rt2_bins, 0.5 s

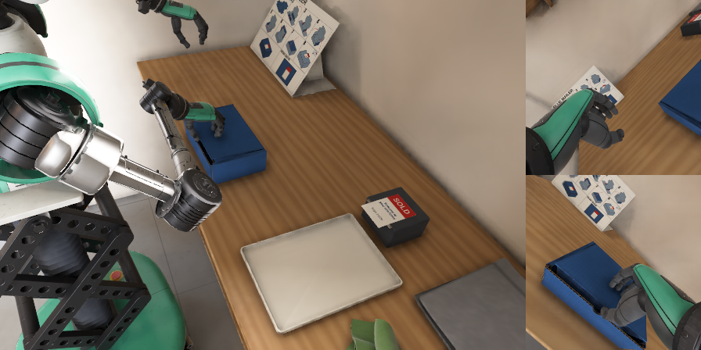R 435 51 856, 18 1 -98, 98 5 18, 44, tips 17 18 125, 21 75 125, 3 78 126, -13 67 121, -27 69 109. L 528 302 1006, 24 -9 -97, -89 38 -25, 30, tips 15 -25 125, 21 -69 125, 4 -70 125, -13 -70 122, -28 -72 109. Base. Camera 54 -791 1573, 42 59 -69, 84 -54 5

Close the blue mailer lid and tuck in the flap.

0 132 123 162 128 139 129 184 128 125 129 128 129 128 128 128 128 128 132 128 128 131 128 132 110 112 135 140 101 174 128 128 128 128 128 128 128 128 128 128 128 128 128 128 128 128 128 128
